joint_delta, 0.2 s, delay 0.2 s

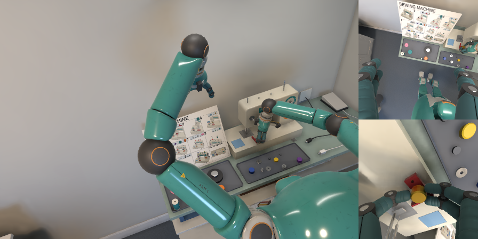R joints 73 37 -54 64 72 -80 -113, 602 -151 74, 10 14 -99, -87 50 -2, 21, tips 0 -20 130, 12 18 130, -12 17 130. L joints 150 70 -91 83 -62 110 -36, 423 230 601, 27 6 -96, 14 -99 -2, 126, tips 0 75 145, 12 -74 147, -12 -74 147. Torso joints 473. Base. Camera -246 401 1136, 75 -13 -65, -30 -94 -17

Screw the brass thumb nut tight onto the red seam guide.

R474488545525436479640483t500506498i500496499m500497499 L498500499500500499499500
